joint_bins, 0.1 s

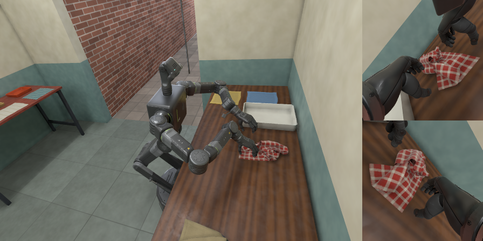R joints 80 34 -85 106 43 -77 64, 527 -93 66, 2 -8 -100, 98 17 0, 59, tips 15 10 124, 21 84 126, 4 84 125, -12 85 122, -27 86 109. L joints 75 42 -79 117 31 -65 56, 523 80 106, 28 -3 -96, -88 40 -27, 59, tips 14 -10 125, 21 -84 125, 4 -84 125, -13 -85 121, -28 -87 109. Torso joints 252. Base. Camera 524 -1006 986, -33 75 -58, 94 31 -13

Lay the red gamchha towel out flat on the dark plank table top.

128 128 128 128 128 128 128 157 128 128 128 128 128 128 128 128 128 128 128 128 128 128 128 127 128 128 126 127 133 126 157 128 128 128 128 128 128 128 128 128 128 128 128 128 128 128 128 128 128 128
